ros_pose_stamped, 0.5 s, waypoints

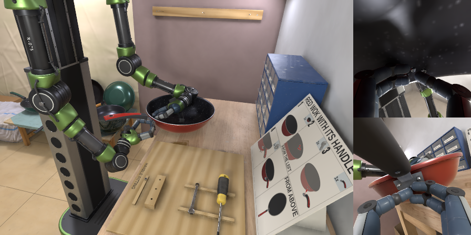R 315 34 928, 57 75 34, 82 -52 -24, 0, tips 0 -8 130, 12 8 131, -12 2 128. L 318 40 943, -64 -70 -32, 58 -72 39, 7, tips 0 13 129, 12 -12 130, -12 -10 129. Base. Camera 699 -742 1439, -29 82 -49, 94 34 2
right_pose: {position: {x: 0.3149, y: 0.0337, z: 0.9284}, orientation: {x: -0.543, y: -0.184, z: -0.681, w: 0.455}}
right_gripper: {position: 0.0000}
right_thumb: {thumb_x: 0.0000, thumb_y: -0.0077, thumb_z: 0.1298}
right_index: {index_x: 0.0115, index_y: 0.0079, index_z: 0.1309}
right_middle: {middle_x: -0.0115, middle_y: 0.0017, middle_z: 0.1284}
left_pose: {position: {x: 0.3179, y: 0.0404, z: 0.9433}, orientation: {x: 0.796, y: 0.163, z: -0.474, w: 0.340}}
left_gripper: {position: 0.0071}
left_thumb: {thumb_x: 0.0000, thumb_y: 0.0128, thumb_z: 0.1290}
left_index: {index_x: 0.0115, index_y: -0.0123, index_z: 0.1304}
left_middle: {middle_x: -0.0115, middle_y: -0.0105, middle_z: 0.1294}
base: {forward: 0.0000, left: 0.0000, turn_left: 0.000}

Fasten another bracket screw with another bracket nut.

right_pose: {position: {x: 0.3151, y: 0.0336, z: 0.9286}, orientation: {x: -0.544, y: -0.184, z: -0.681, w: 0.455}}
right_thumb: {thumb_x: 0.0000, thumb_y: -0.0017, thumb_z: 0.1264}
right_index: {index_x: 0.0115, index_y: -0.0022, index_z: 0.1245}
right_middle: {middle_x: -0.0115, middle_y: 0.0009, middle_z: 0.1271}
left_pose: {position: {x: 0.3226, y: 0.0368, z: 0.9444}, orientation: {x: 0.599, y: 0.541, z: -0.576, w: 0.127}}
left_gripper: {position: 0.0076}
left_thumb: {thumb_x: 0.0000, thumb_y: 0.0125, thumb_z: 0.1289}
left_index: {index_x: 0.0115, index_y: -0.0122, index_z: 0.1305}
left_middle: {middle_x: -0.0115, middle_y: -0.0117, middle_z: 0.1300}
